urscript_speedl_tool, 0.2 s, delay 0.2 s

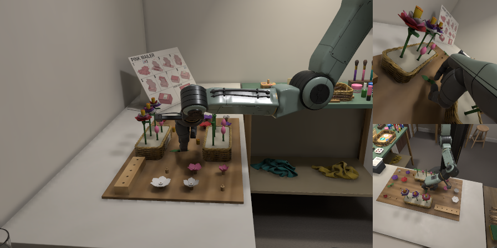R -31 444 1016, -6 98 17, -7 -17 98, 3, tips 22 40 129, 24 73 130, 8 52 89, -13 49 79. Base. Camera 1261, -1 34 94, 100 4 0

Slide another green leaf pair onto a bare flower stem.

speedl(in_tool([0.007, 0.008, 0.003, 0.31, -0.06, -0.21]), a=5)
rq_move(247)
set_thumb([0.000, 0.000, 0.000])
set_index([0.000, 0.000, 0.000])
set_middle([0.000, 0.000, 0.000])
set_ring([0.000, 0.000, 0.000])
set_base([0.000, 0.000, 0.00])
